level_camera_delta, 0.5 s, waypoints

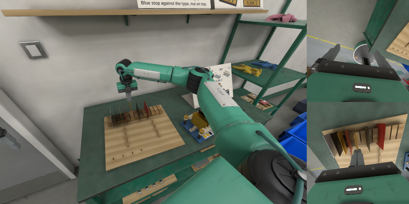R -150 447 589, 0 100 0, 94 0 33, 0. L -506 361 184, 0 100 0, 85 0 53, 110. Base. Head -32 38. Camera 624, 0 62 78, 100 0 0

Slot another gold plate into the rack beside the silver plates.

R608455493500500500500 L501499500500500500500
